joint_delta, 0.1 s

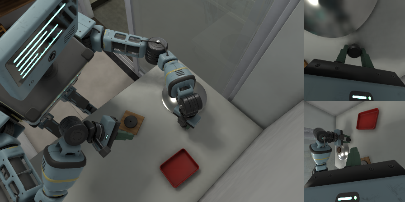R joints 108 27 -50 124 -118 92 91, 506 -31 228, 55 48 -68, 3 -83 -56, 0. L joints 114 26 -77 68 -101 95 120, 639 194 24, 0 0 -100, 98 -19 0, 38. Torso joints 318. Base. Camera 706 -201 976, -24 40 -89, 87 50 -1

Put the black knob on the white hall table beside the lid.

L500500500500500500500516 B500500500
